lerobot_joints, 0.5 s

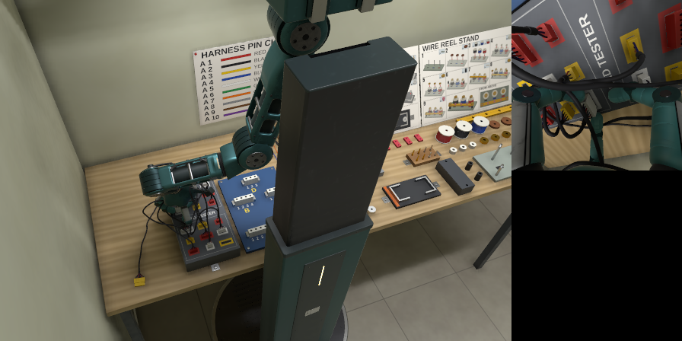R joints -80 9 72 -31 -111 -46, 190 273 829, 5 -2 -100, -55 83 -4, 37, tips 0 -26 136, 23 13 136, -24 14 136. Torso joints 828. Base. Camera -630 386 1924, 61 -26 -75, -38 -93 2
{"j1.pos": -80.2, "j2.pos": 8.9, "j3.pos": 72.4, "j4.pos": -31.2, "j5.pos": -110.9, "j6.pos": -46.2, "grip.pos": 25, "thumb_x.pos": 0.0, "thumb_y.pos": -26.4, "thumb_z.pos": 135.9, "index_x.pos": 22.7, "index_y.pos": 13.1, "index_z.pos": 136.2, "middle_x.pos": -23.6, "middle_y.pos": 13.6, "middle_z.pos": 136.2, "t1.pos": 827.9, "forward.pos": 0.0, "left.pos": 0.0, "turn_left.pos": 0.0}

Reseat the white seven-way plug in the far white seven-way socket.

{"j1.pos": -80.0, "j2.pos": 8.8, "j3.pos": 72.9, "j4.pos": -31.1, "j5.pos": -111.0, "j6.pos": -46.6, "grip.pos": 28, "thumb_x.pos": 0.0, "thumb_y.pos": -28.7, "thumb_z.pos": 135.8, "index_x.pos": 26.9, "index_y.pos": 15.6, "index_z.pos": 136.5, "middle_x.pos": -23.2, "middle_y.pos": 13.4, "middle_z.pos": 135.5, "t1.pos": 828.0, "forward.pos": 0.0, "left.pos": 0.0, "turn_left.pos": 0.0}
